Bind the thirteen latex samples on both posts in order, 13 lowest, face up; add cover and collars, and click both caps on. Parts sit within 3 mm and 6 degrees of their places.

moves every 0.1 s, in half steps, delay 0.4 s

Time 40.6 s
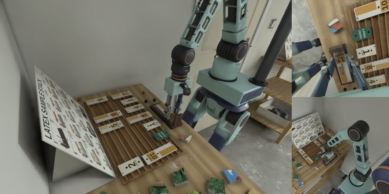C533 R539615403501600500416501446041e574469431

R500502500500500500514
hold
hold
hold
hold
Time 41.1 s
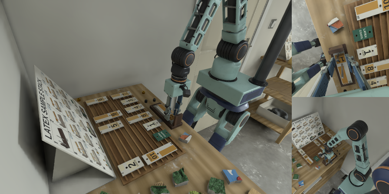C533 R539616403501600500416501446041e573470430

hold
R500476500500506500500
R500454500500514500500
R502438501500526500500
R500434500500534500500
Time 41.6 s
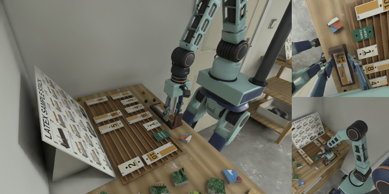C533 R540616403501600500416501446055e573470430

R498434495500536500500
R495438487501538498500
R487456466501538498500
R478480446501538498500
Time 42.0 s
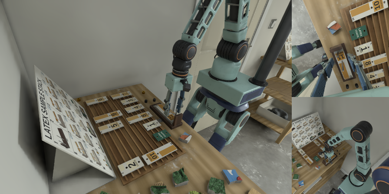C533 R540608403500600500410500456055e579466434

R473500438501538498500
R470508434500538500500e476522450
R472512435499538502500
R474516436499538502500
